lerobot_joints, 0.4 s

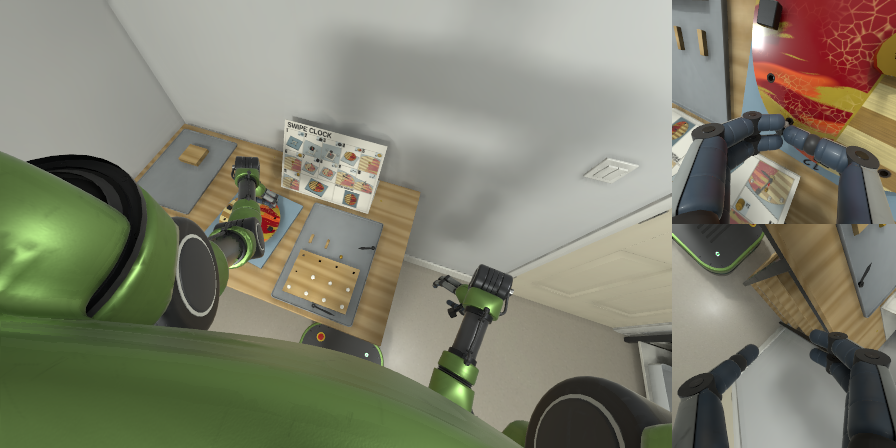R joints 11 -14 110 -14 -102 -69, 384 -252 978, 24 35 -91, 52 74 42, 56, tips 0 -37 145, 12 36 147, -12 36 147. L joints 32 25 52 -14 -71 -113, 526 466 915, 4 -42 -91, -8 90 -42, 0, tips 0 8 129, 12 -8 131, -12 -8 131. Torso joints 842. Base. Camera 93 23 1828, 43 16 -89, 34 -94 0
{"right_j1.pos": 11.4, "right_j2.pos": -13.9, "right_j3.pos": 110.1, "right_j4.pos": -13.8, "right_j5.pos": -101.9, "right_j6.pos": -68.7, "right_grip.pos": 44, "right_thumb_x.pos": 0.0, "right_thumb_y.pos": -36.8, "right_thumb_z.pos": 144.9, "right_index_x.pos": 11.5, "right_index_y.pos": 36.0, "right_index_z.pos": 146.7, "right_middle_x.pos": -11.5, "right_middle_y.pos": 36.0, "right_middle_z.pos": 146.6, "left_j1.pos": 31.9, "left_j2.pos": 25.2, "left_j3.pos": 52.0, "left_j4.pos": -14.1, "left_j5.pos": -70.6, "left_j6.pos": -112.9, "left_grip.pos": 0, "left_thumb_x.pos": 0.0, "left_thumb_y.pos": 7.9, "left_thumb_z.pos": 128.8, "left_index_x.pos": 11.5, "left_index_y.pos": -7.6, "left_index_z.pos": 130.9, "left_middle_x.pos": -11.5, "left_middle_y.pos": -7.9, "left_middle_z.pos": 130.8, "t1.pos": 842.2, "forward.pos": 0.0, "left.pos": 0.0, "turn_left.pos": 0.0}

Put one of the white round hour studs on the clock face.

{"right_j1.pos": 11.4, "right_j2.pos": -13.9, "right_j3.pos": 110.1, "right_j4.pos": -13.8, "right_j5.pos": -101.9, "right_j6.pos": -68.7, "right_grip.pos": 44, "right_thumb_x.pos": 0.0, "right_thumb_y.pos": -36.9, "right_thumb_z.pos": 144.9, "right_index_x.pos": 11.5, "right_index_y.pos": 36.4, "right_index_z.pos": 146.7, "right_middle_x.pos": -11.5, "right_middle_y.pos": 36.0, "right_middle_z.pos": 146.6, "left_j1.pos": 31.8, "left_j2.pos": 25.9, "left_j3.pos": 49.1, "left_j4.pos": -14.3, "left_j5.pos": -68.5, "left_j6.pos": -112.3, "left_grip.pos": 0, "left_thumb_x.pos": 0.0, "left_thumb_y.pos": 7.1, "left_thumb_z.pos": 127.9, "left_index_x.pos": 11.5, "left_index_y.pos": -6.0, "left_index_z.pos": 129.7, "left_middle_x.pos": -11.5, "left_middle_y.pos": -6.8, "left_middle_z.pos": 129.7, "t1.pos": 842.2, "forward.pos": -0.2, "left.pos": 0.1, "turn_left.pos": 0.0}
